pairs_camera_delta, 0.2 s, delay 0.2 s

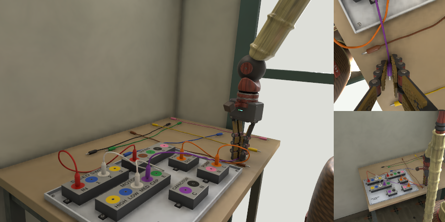R 237 142 788, -6 97 22, -60 -21 77, 10. Camera 316, 6 -97 -22

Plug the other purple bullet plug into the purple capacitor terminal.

position x=+0 y=-15 z=-6 rotation rx=-0.7 ry=-0.1 rz=+0.0 grip=-10
